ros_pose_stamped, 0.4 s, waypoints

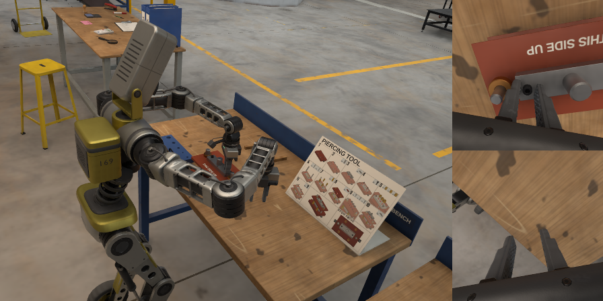R 374 -360 192, 0 0 -100, 87 -50 0, 35. L 437 -81 124, -1 0 -100, 39 92 0, 21. Base. Camera -392 -1165 1032, 51 69 -51, 83 -55 10
right_pose: {position: {x: 0.3744, y: -0.3597, z: 0.1918}, orientation: {x: 0.866, y: 0.500, z: -0.001, w: 0.002}}
right_gripper: {position: 0.0355}
left_pose: {position: {x: 0.4368, y: -0.0810, z: 0.1241}, orientation: {x: -0.201, y: -0.980, z: 0.000, w: 0.004}}
left_gripper: {position: 0.0207}
base: {forward: 0.0000, left: 0.0000, turn_left: 0.000}

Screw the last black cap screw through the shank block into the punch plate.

left_pose: {position: {x: 0.4370, y: -0.0809, z: 0.1240}, orientation: {x: 0.252, y: -0.968, z: 0.001, w: 0.004}}
base: {forward: 0.0001, left: -0.0001, turn_left: 0.000}
